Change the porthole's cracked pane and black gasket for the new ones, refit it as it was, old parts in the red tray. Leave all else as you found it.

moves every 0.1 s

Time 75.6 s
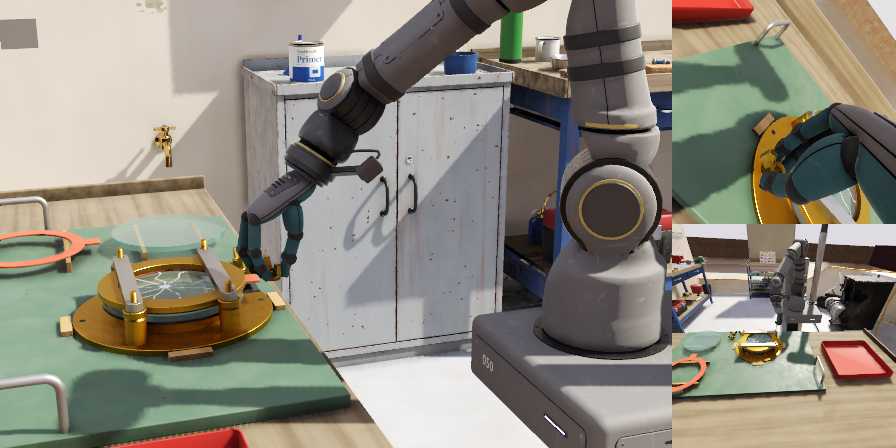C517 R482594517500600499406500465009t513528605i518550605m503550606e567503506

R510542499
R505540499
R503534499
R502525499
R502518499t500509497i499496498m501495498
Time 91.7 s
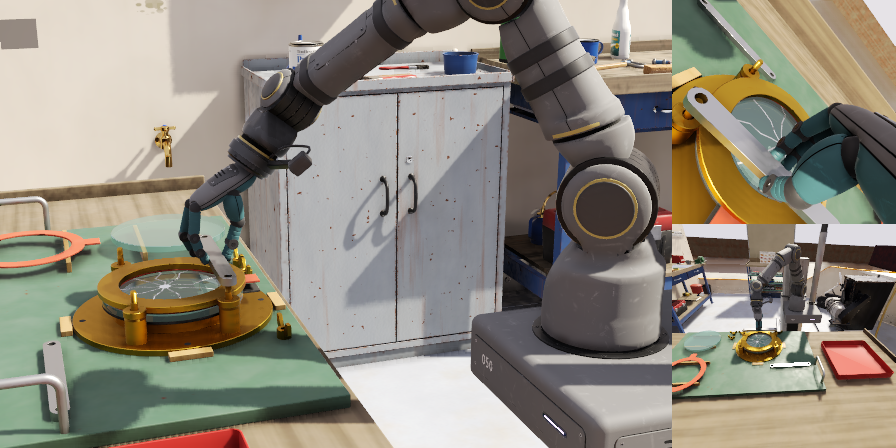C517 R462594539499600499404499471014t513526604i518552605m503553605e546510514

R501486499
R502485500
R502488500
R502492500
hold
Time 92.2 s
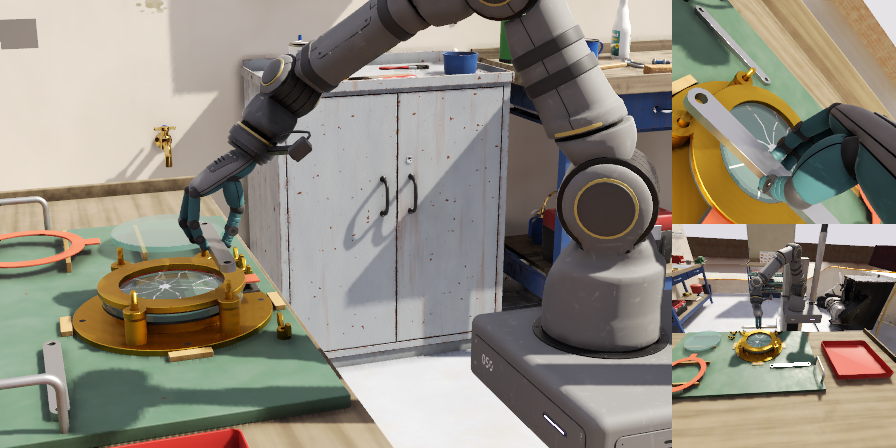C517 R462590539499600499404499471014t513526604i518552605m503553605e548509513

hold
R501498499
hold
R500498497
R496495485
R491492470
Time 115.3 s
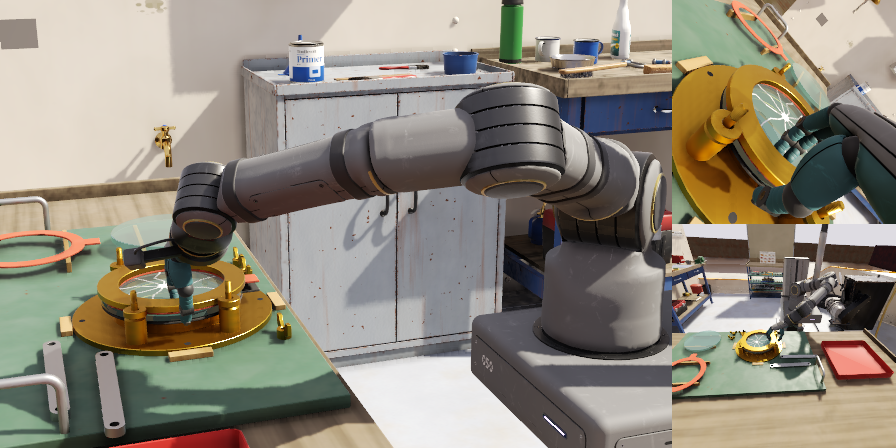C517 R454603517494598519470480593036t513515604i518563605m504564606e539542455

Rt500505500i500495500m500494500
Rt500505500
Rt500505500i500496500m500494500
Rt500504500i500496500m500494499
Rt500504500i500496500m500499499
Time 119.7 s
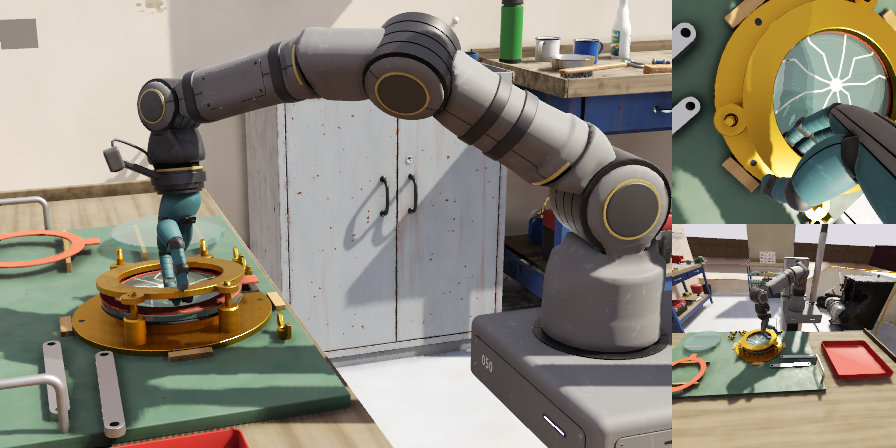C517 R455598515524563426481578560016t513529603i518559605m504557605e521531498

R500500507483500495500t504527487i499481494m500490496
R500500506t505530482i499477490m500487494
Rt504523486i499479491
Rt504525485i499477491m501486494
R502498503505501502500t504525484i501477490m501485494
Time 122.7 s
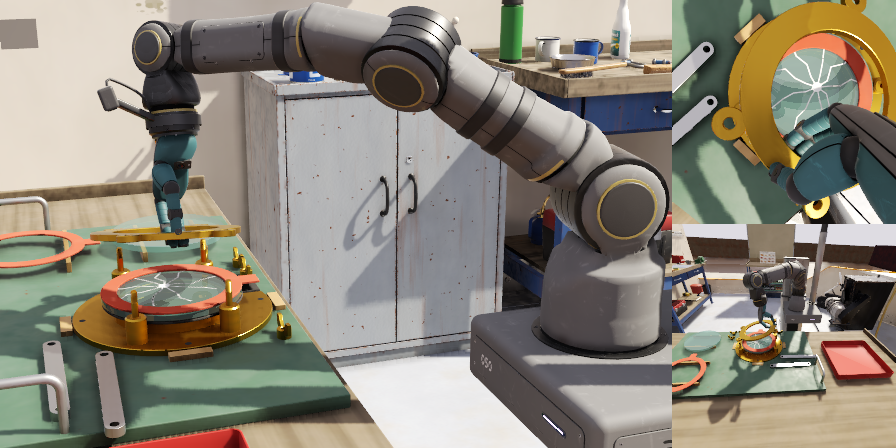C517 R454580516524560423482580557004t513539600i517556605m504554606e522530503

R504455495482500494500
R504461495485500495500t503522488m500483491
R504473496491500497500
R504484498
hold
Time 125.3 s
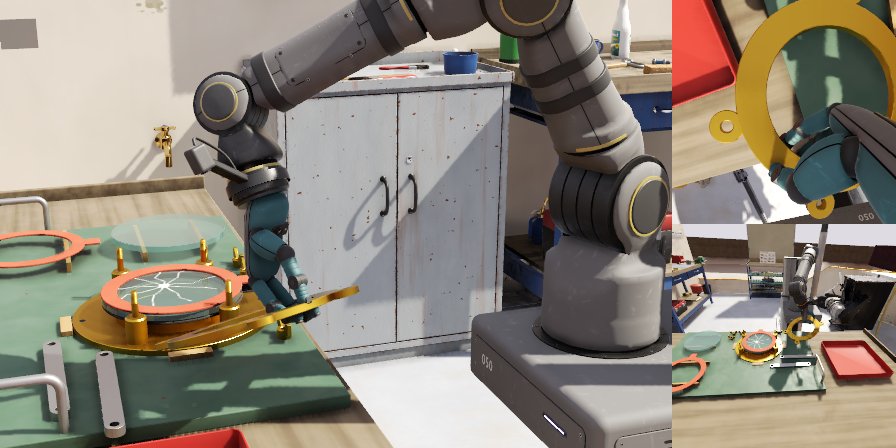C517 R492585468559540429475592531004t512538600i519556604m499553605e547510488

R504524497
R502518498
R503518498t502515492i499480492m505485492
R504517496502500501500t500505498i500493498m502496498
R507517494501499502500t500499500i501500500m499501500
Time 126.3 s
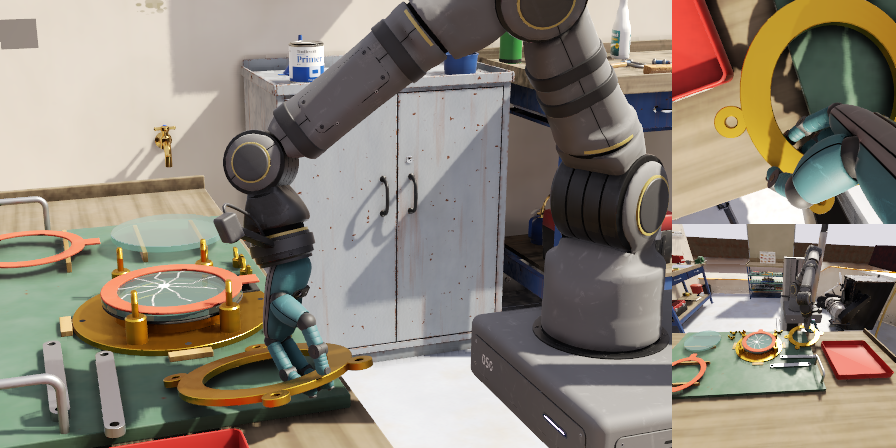C517 R496601464554555436465584542017t512532601i518564605m498560605e548511484

R506516494515500513500t500488503m503501499
R506514495516500514500t500490502i500501500m505499499
R505513495517500514500i500499500m505498499
R505511495518500515500t500496501m504497499
R505510495519500516500i500497500m503496499
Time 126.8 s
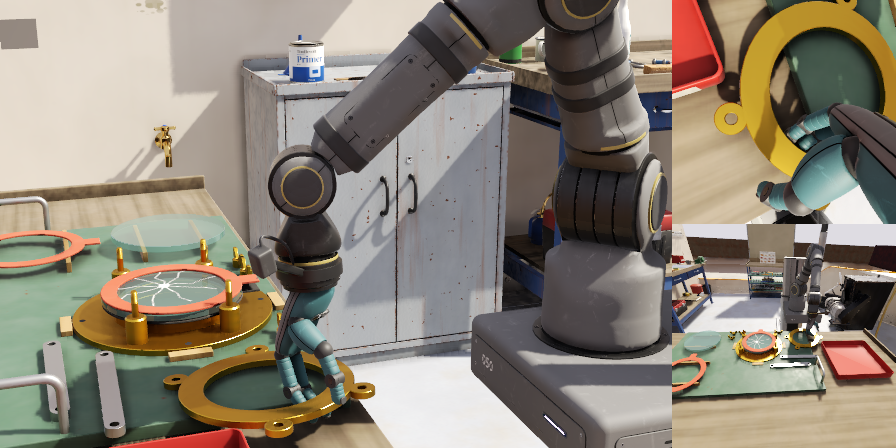C517 R498608462542577451451564559032t512520604i518567605m504562605e555509482

R505509494519500517500
R505509494519500517500i500496500m501495499
R504510495519500516500i499496500
R503509497517500515500t501494500i499501500m500501500
R500506501514500512500t501493500i499505500m501505500
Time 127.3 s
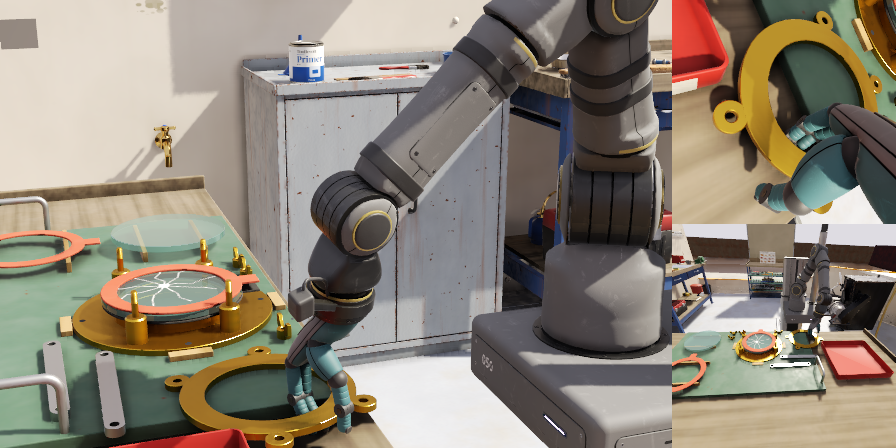C517 R498613462523593472440536571034t513517604i517565605m506561605e562509476

R497503504510500509500i500506500m501506500
R495501506507500506500i500507500m500505500
R496500506506500505500t500498500i500507500m499502500
R498496504506500504500i500507500
R501492502505500504500m498500500
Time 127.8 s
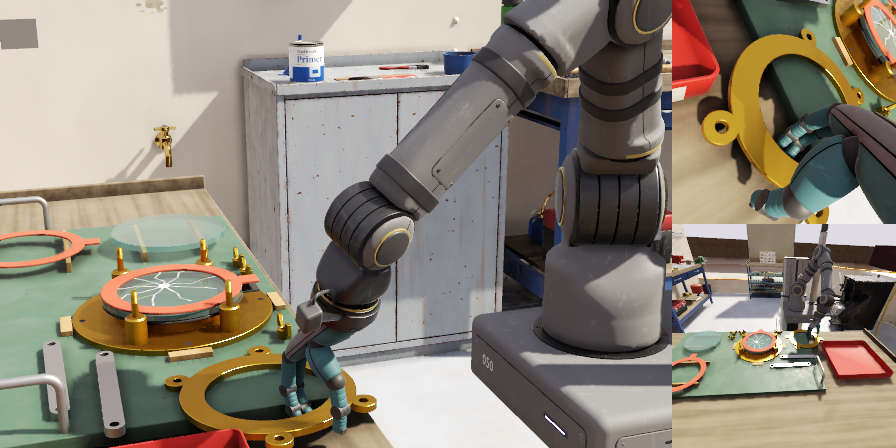C517 R496613464515597482438524574045t513512604i518573605m505567605e565511472

R502484500505500503500i500501500
R502477500504500503500i500496500
R501471500504500503500i500494500
R501466500503500503500i500494500
R500459501504500503500i500496500
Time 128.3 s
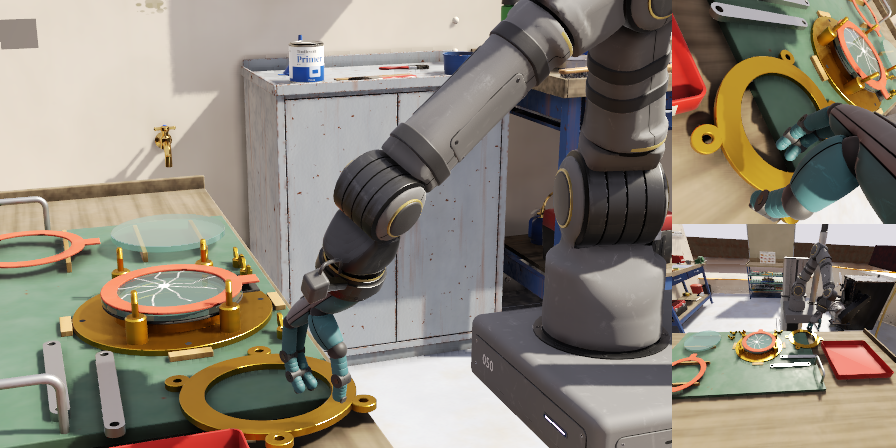C517 R496603464511598487437517575043t513512604i517568605m504567605e570508476

R499454501504500504500e509489528
R499456502505500504500
R500462502
R500475502503500502500
R501487501
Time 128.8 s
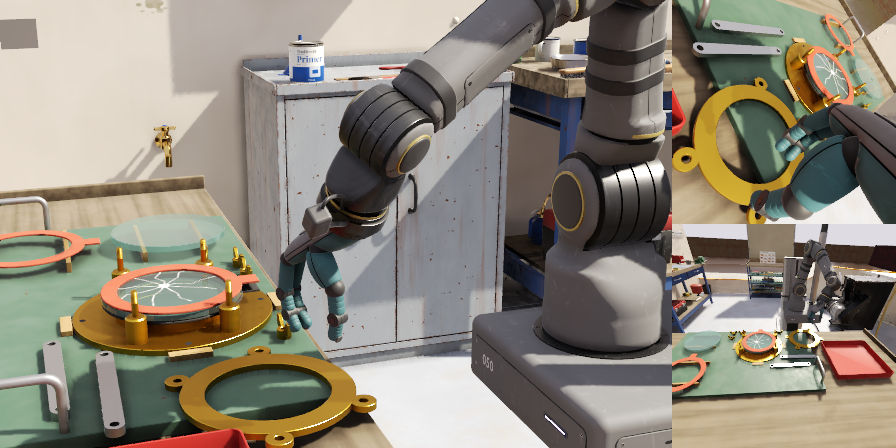C517 R495588465507599491436511576042t513512604i517567605m504567605e572504487

R501495500
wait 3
Ri500501500m500499500
Rt500495501i499506501m500492497
Rt500487501i498514501m500476482
Rt500481500i496519499m501472466
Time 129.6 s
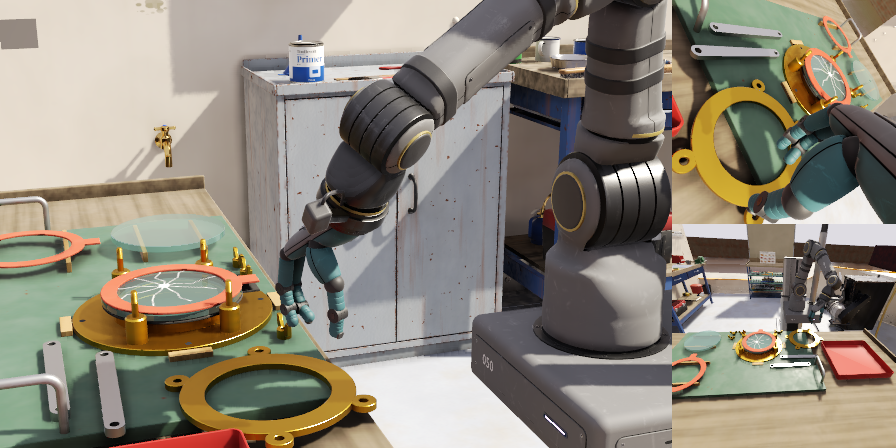C517 R495588465507599492436511576046t513507605i517574606m503556600e572504488

Rt500483498i496515497m502480464
Rt500489498m501492478
hold
Rm500500496
hold
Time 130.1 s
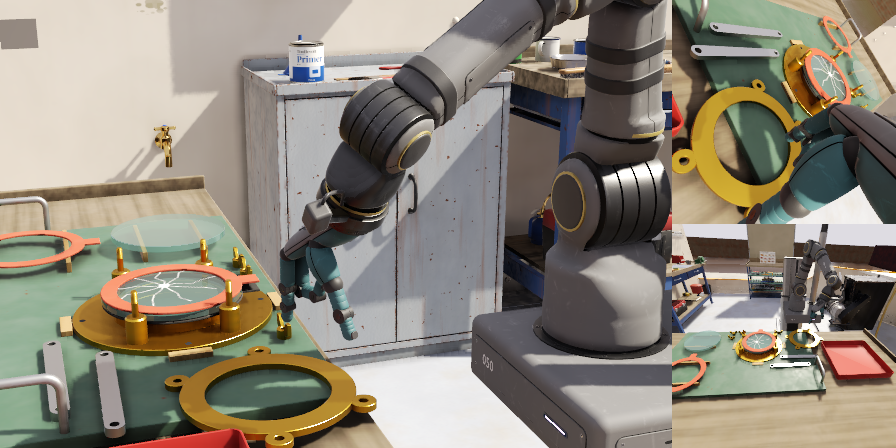C517 R495588465507599492436511576059t513489603i513585605m505536565e572504488

hold
R496499506500502500500t500505501i500495499m500500499
R491499513501503500500t500509500i500489492
R483499522501505501500t500512495i500488490
R478500529502507501500t500513489i500490487
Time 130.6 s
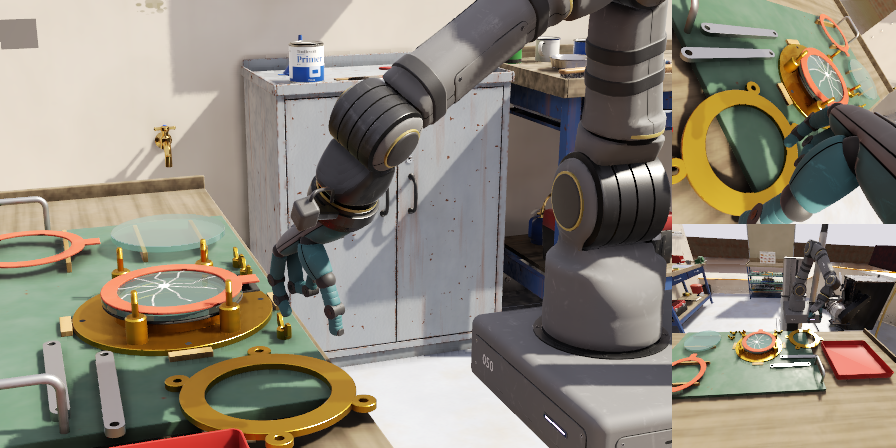C517 R492587469506599492438510578044t513498603i513574599m505537563e571504486

R474500534502508501500t500512487i501491492
R472500536502508502500t500511491i501490496
R471500538502508502500t500510495i500497499
R471500538502509502500t500503498i500496500
R471500538503509501500t501504499i500498500
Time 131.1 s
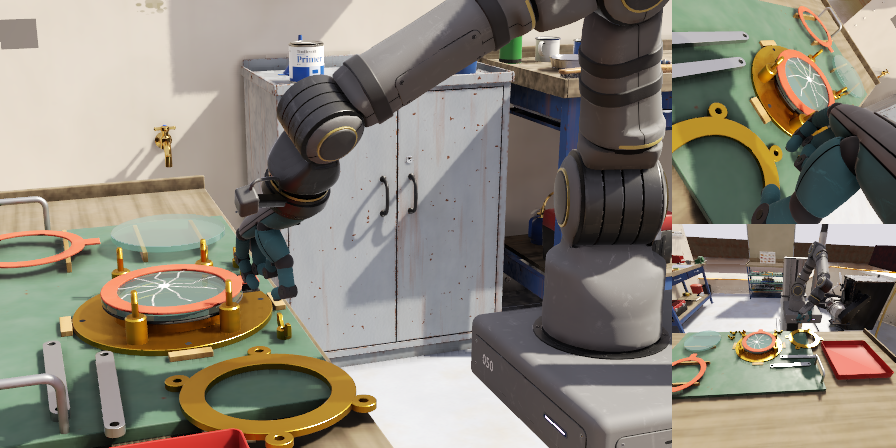C517 R481588483504600494447507585023t513514591i513564592m505537563e566507479

R471499538503509501500t500504499i501494498m500500499
R471499538503508501500t500500501i500499500
R471500538502508502500t500501500i500497499
R471500538502509502500i500502501
R471500538502509502500
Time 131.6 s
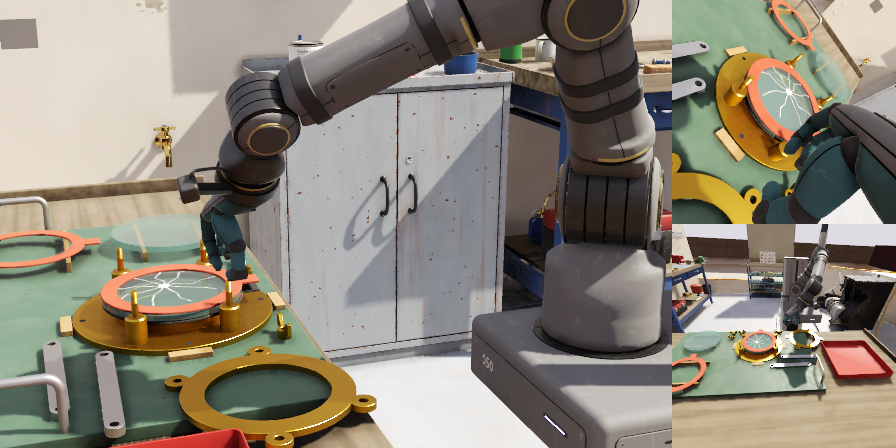C517 R469588499502600497458504590019t513517590i514560591m505537562e556512474

R471500538502509502500
R471500537502508502500
R474500535502508501500
R477502530502507501500
R484507522
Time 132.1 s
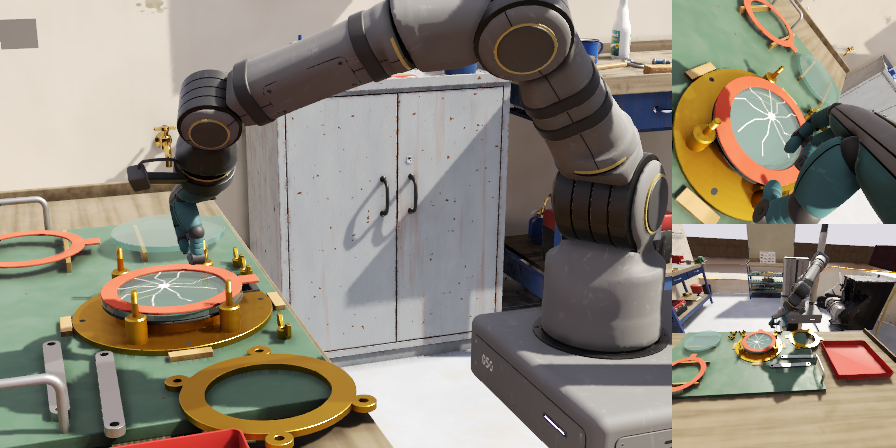C517 R457588513501600499468501595019t513517590i514561592m505537562e542519474

R490511514501503501500
R496510507
hold
hold
hold
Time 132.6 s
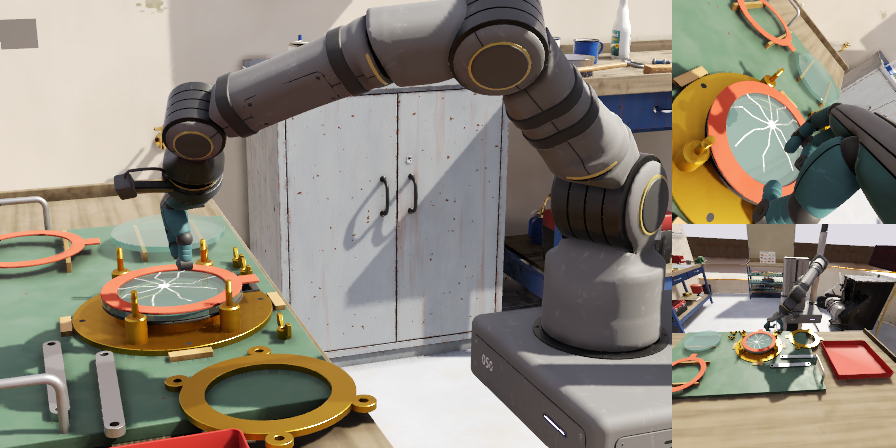C517 R454591517500600500471500596019t513517590i514561592m505537562e538521474

hold
R501509499
R501518498
R501524498
R501523498500499501500
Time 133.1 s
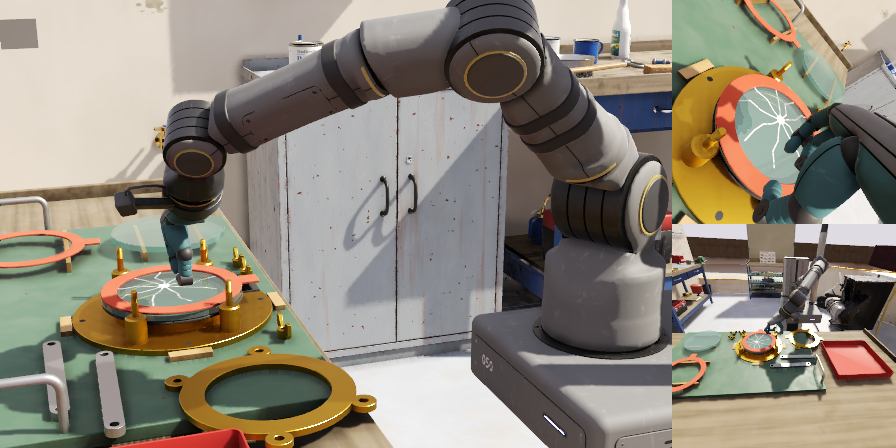C517 R454596517500600500471500596019t513517590i514561592m505537562e537523473

R501522499
R501520499
R501520499
R502519499
R502513499
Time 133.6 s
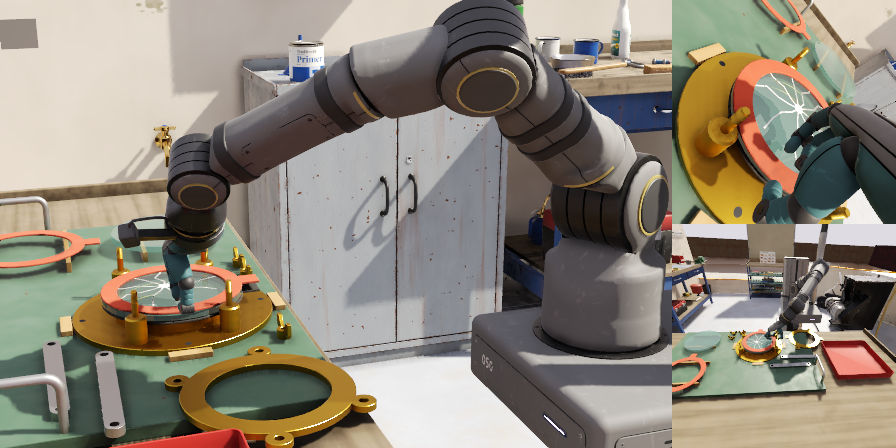C517 R454605516500600500470500595019t513517590i514561592m505537562e535526472

hold
hold
R501501499t501502500i500497500
Rt501505500i500495500
hold
Ri500496500
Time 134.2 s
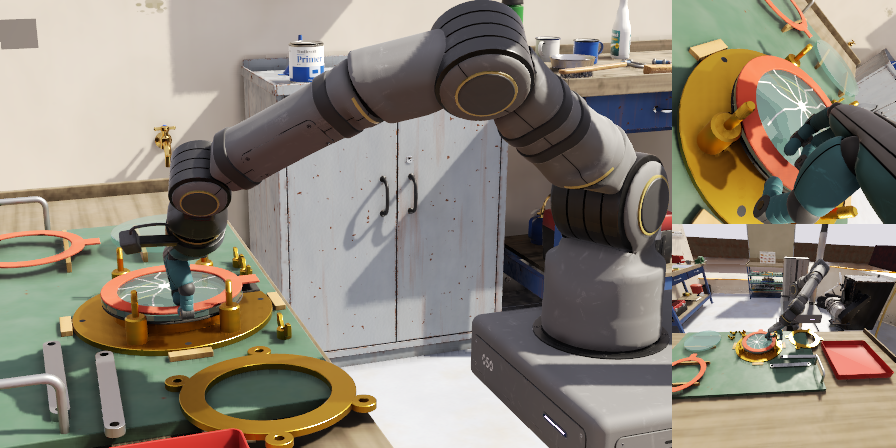C517 R454606517499600500470500595014t514521590i514557591m505536562e534527471

Rt500502500i500496501
Rt500502500i500496501
Rt500502500i500496501m500500501
Rt500503500i500496500
Rt500503500i500496500
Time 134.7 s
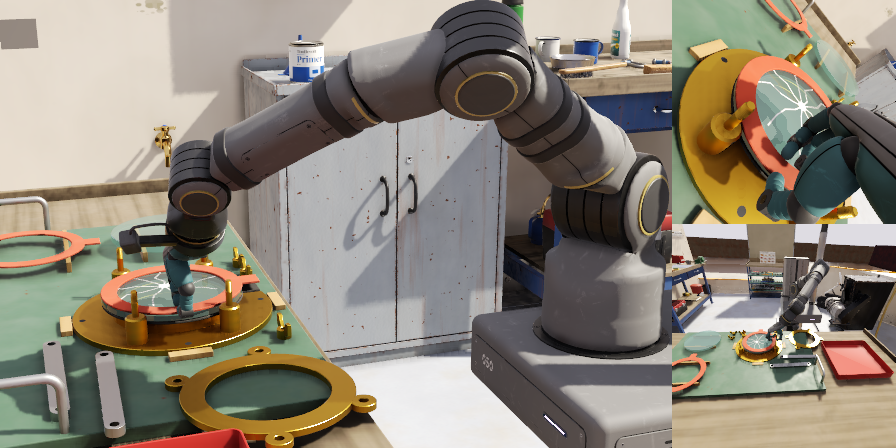C517 R454606517499600500470500595008t514524591i515552591m505536563e534527471

Rt500499500i500500501
Rt500502499i500497499m500500499
Rm500500498
Rt501504499i501496499m500500497
Rm500500497
hold
Rm500500498
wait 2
R501496499501500500500
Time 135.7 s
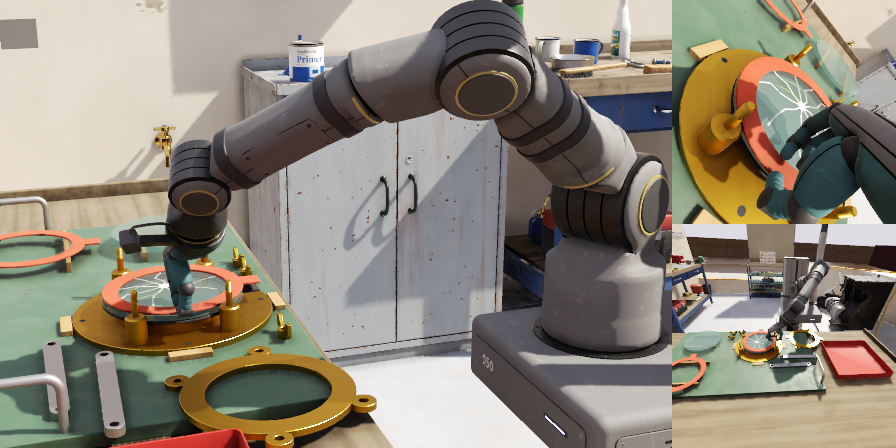C517 R454606516499600500470500595007t515524590i515552591m505536558e534527471

R501491499502500501500
R501487499503500501500
R502483499504500502500t500505498i501495498m500501499
R502475500504500502500t500506498i501494497m500501498
R501468499504500502500
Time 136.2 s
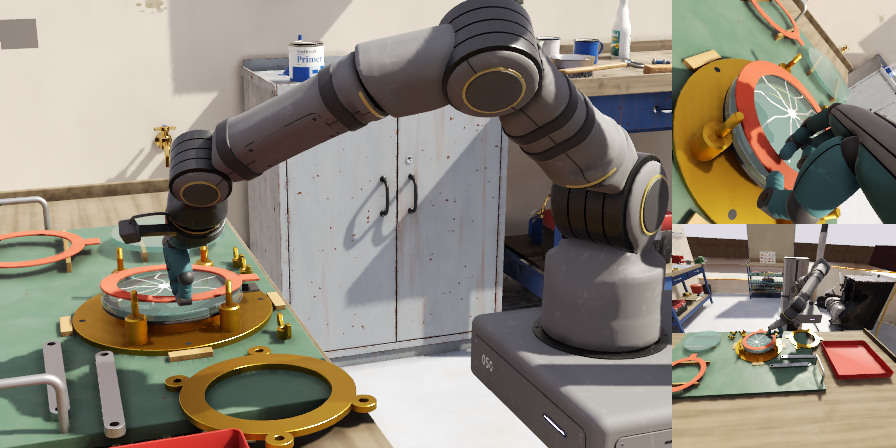C517 R454602517498600503470497595007t515525590i515552592m505537557e536526470

R501463499504500501500t501507497i501492496m500500498
R502465499504500501500t500505498m500500498
R502475500t500504499i500496499
Rt499500502i499499503m500499507
R501494499t500501502i500499503
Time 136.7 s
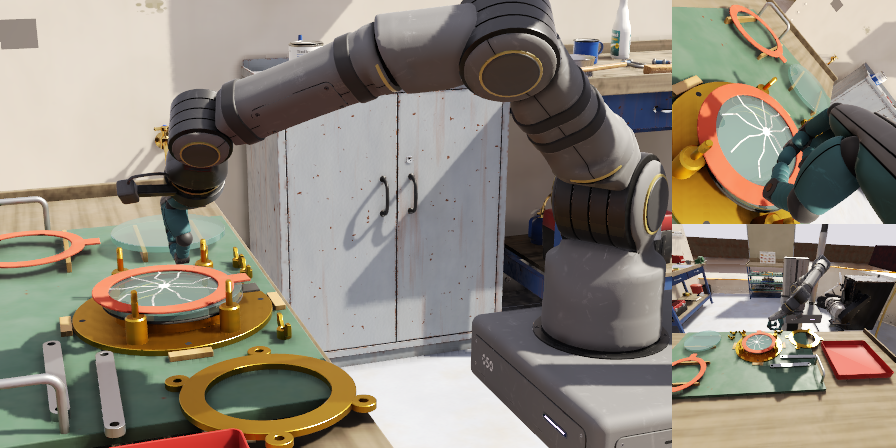C517 R454589517497600508470492595000t515532588i516544589m505537556e540522471

Rt500502502i500498502m500500507
Rt500504501
Rt500504501
R501501499t500496500i499507500
R501503499498498499500t500490500i499512500
R500506499496497499500t499485500i498516499
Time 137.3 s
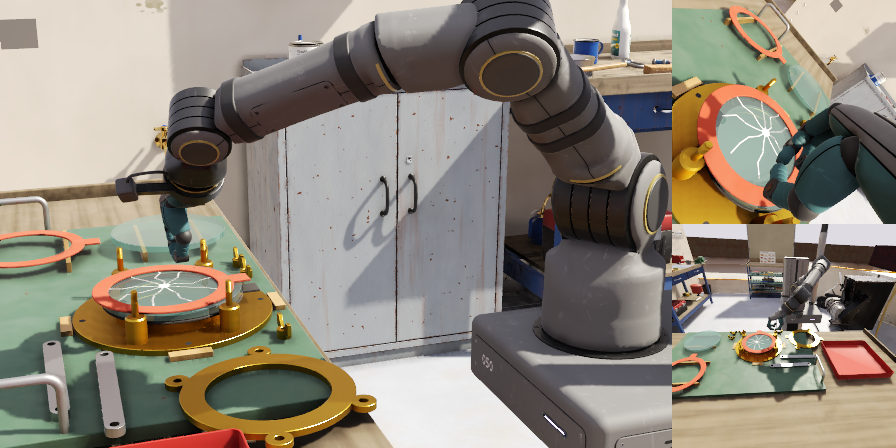C517 R454589516497600508470492595000t515530591i515549592m505537563e540522471

R499508500495496498500t499486501i498513500
R499508499495496498500
R499507499496496498500t500496499
R500506499496496499500t500499499
hold
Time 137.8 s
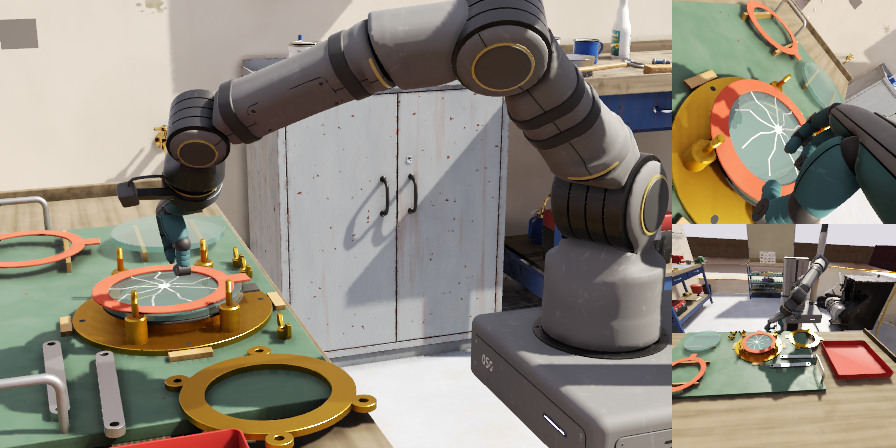C517 R453592516499600501465499594020t514517591i514562592m505537563e539521474

hold
hold
R501499499500500500500
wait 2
R501508500
R501516500
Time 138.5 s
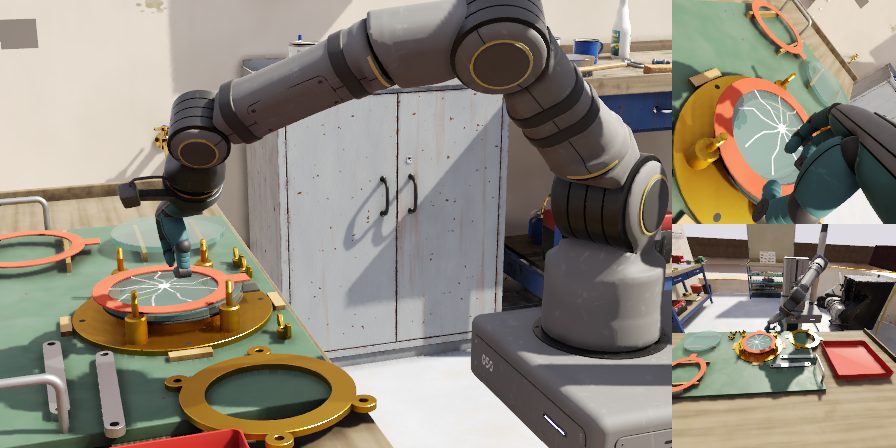C517 R453593516500600500464500593020t514517591i514562592m505537563e538521474

R501521500
R501520500
R502518500
R502517499
R502517499
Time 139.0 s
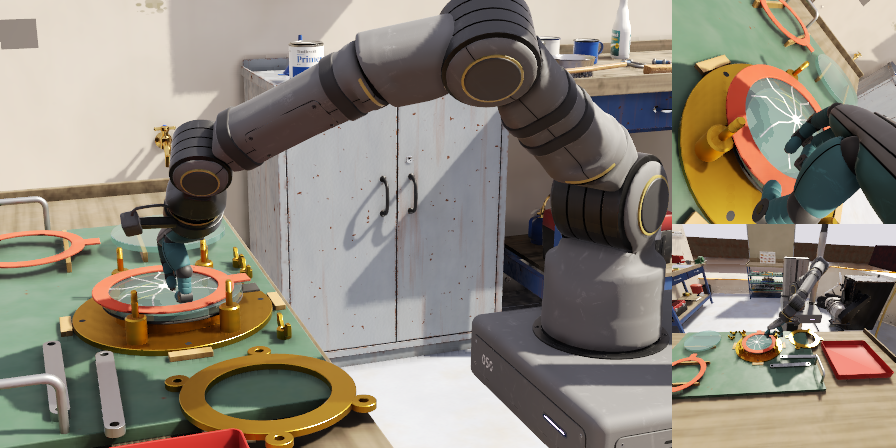C517 R453601516500600500464500593020t514517591i514562592m505537563e536524473

R501516499
R501511499
R501506499
hold
Rt500503500i500497500
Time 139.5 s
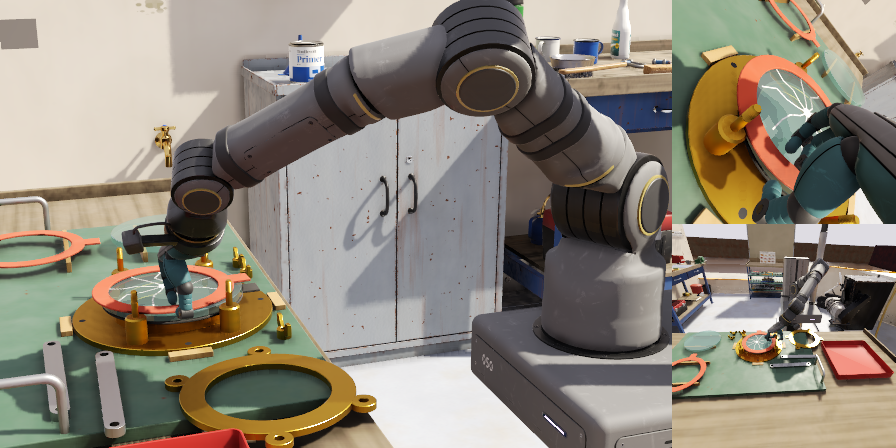C517 R453606516499600500464500593019t514517591i514561592m505537563e535526472

R501500500501500499500t501505500i501495500
hold
Ri500495500
R502500499500500500500t500502500i500495500
hold
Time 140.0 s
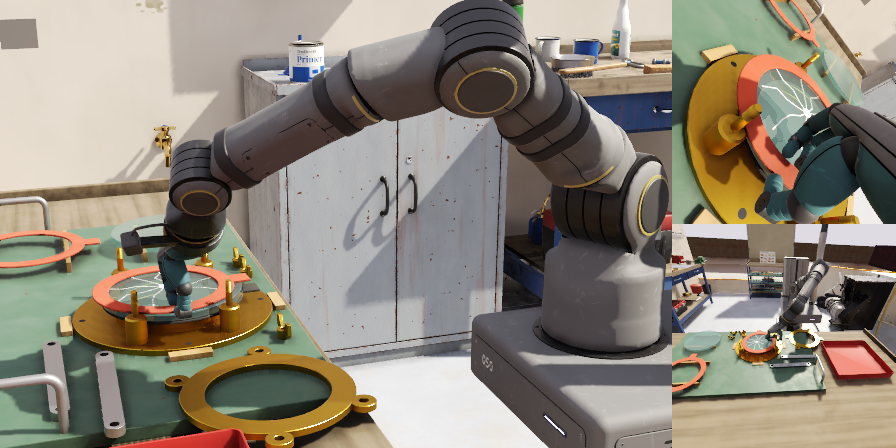C517 R453606516500600501464500593010t515522591i515554591m505537563e534526472

Rt500502500i501495500
Rt500503500i500495501
Rt500501500i500500501
Rt500502499i500499499m500500499
R501500499t500503498i500498498m500500497
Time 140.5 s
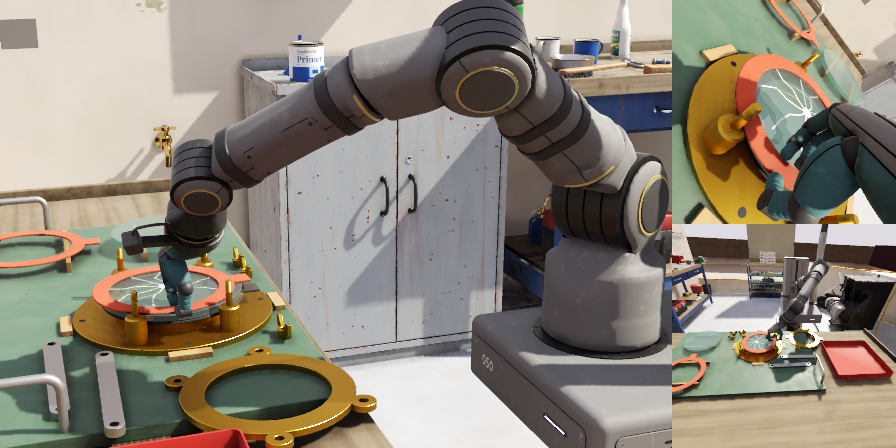C517 R453606516500600500464500593008t514524591i515552591m505537562e535526472

Rt501504498i501495498
Rm500500497
Rt500503499m500500498
Rt500504499i501495498m500500498
Rt500505498i501494497m500500498
hold
Rt500506498i501493497m500500497
R501495500501500501500
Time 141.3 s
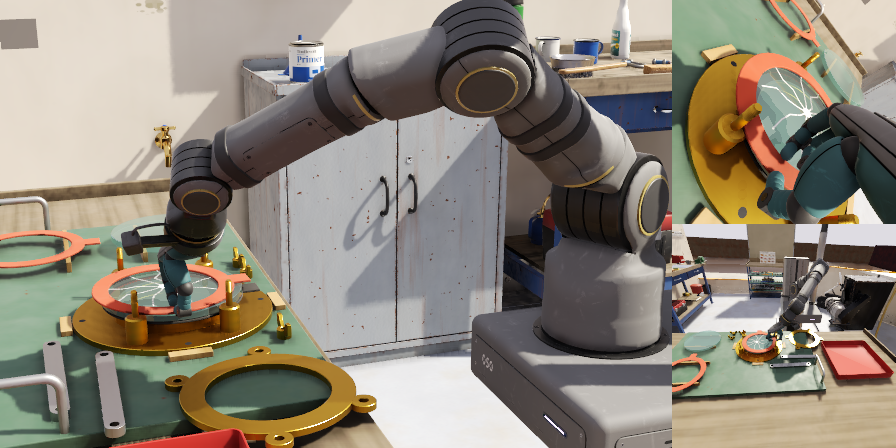C517 R453606516500600500464500593007t515525590i515551592m505537557e535526472

R501491499502500501500t500507497i501492496
R501487499503500501500t501507497m500501498
R502484499504500501500
R502476499504500501500
R502468500504500501500
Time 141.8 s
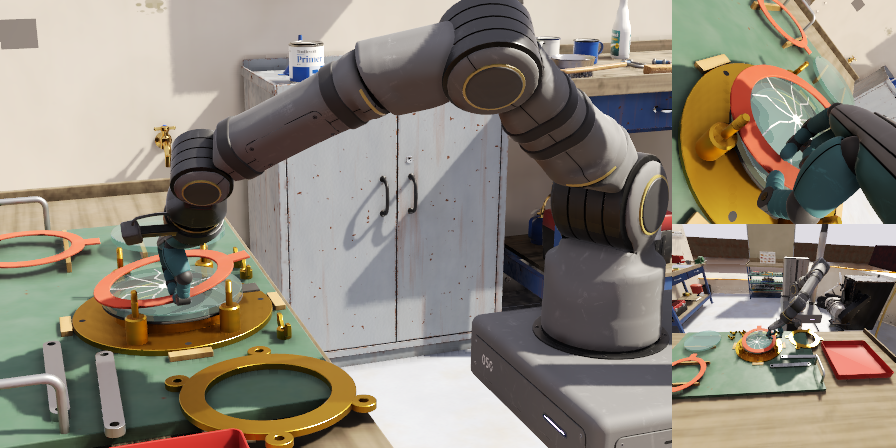C517 R453601516499600504464496593007t515525590i515551592m505538554e537525471

R501464499504500502500
R502466500504500502500
R501476499503500501500
R502487499
hold
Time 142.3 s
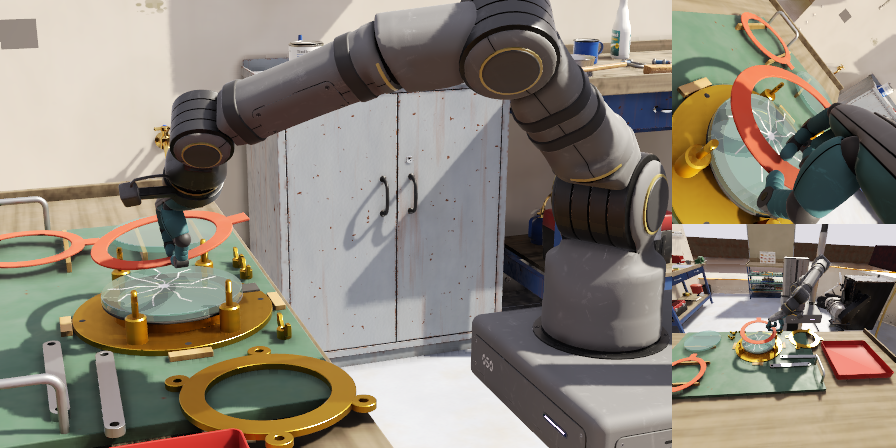C517 R453590516498600508464491593007t515525590i515551592m505538553e540522471

hold
hold
hold
R511499488500498501500
R520499476499495502500
R531500464498492503500
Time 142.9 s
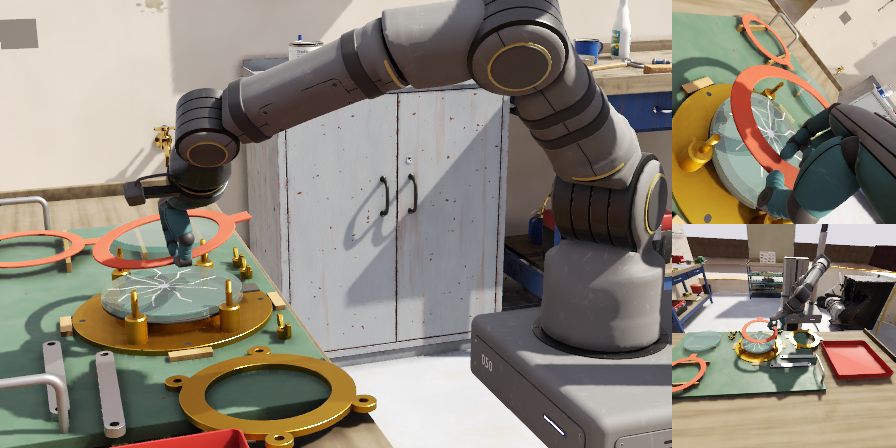C517 R455589514497600508462491592007t515525590i515551592m505538553e543520470

R536500457498490503500
R540501454497489503500
R541501453497489502500
R541501452497489502500t500506498i502491495m500500499
R541501452497489502500
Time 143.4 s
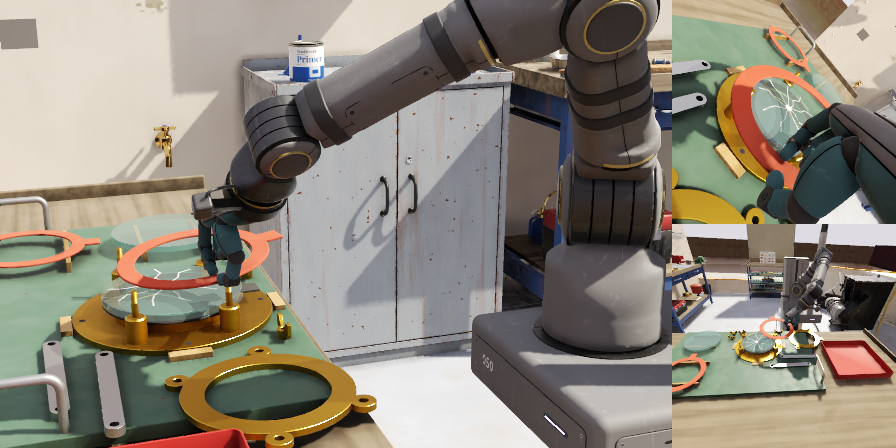C517 R470589496492600504450493586007t515525590i515551592m505538553e562513469

R541500452497489503500
R541500452497489503500
R541501452497489503500
R541503452497489503500
R538510456497490502500
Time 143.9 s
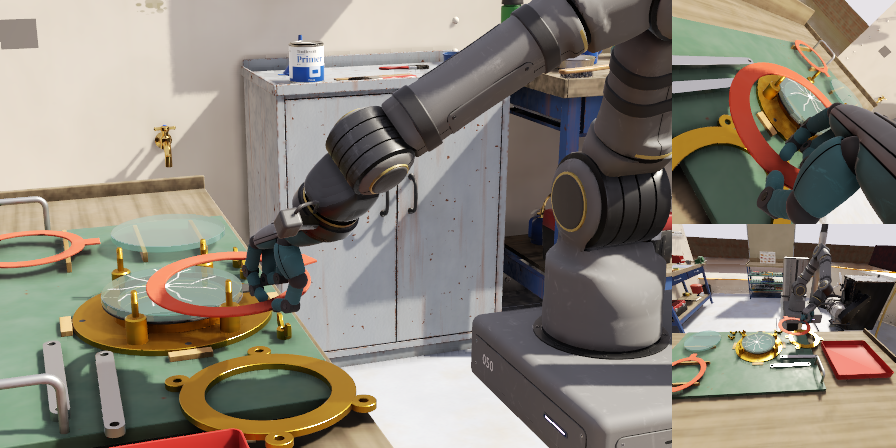C517 R485590477487599498437493578007t515525591i515551592m505538553e579509473

R533520462497491502500
R524533473497494500500
R515542483498496499500
R507543493498498498500
R503538497
